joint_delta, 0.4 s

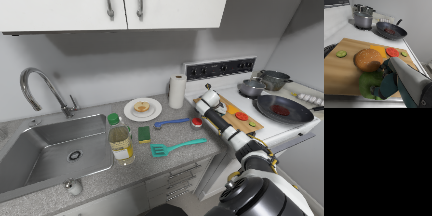R joints 11 56 85 13 -95 119, 392 -687 36, 32 -19 -93, -51 -86 0, 31, tips 15 15 123, 15 80 124, 7 44 73, -10 40 66, -21 39 59. Torso joints 354. Base. Head -33 37. Camera 79 -53 552, 65 -43 -63, -54 -84 1

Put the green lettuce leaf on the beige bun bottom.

R510522516520477495473t501521498i501484499m500500498r500500497l500500498 B500500500
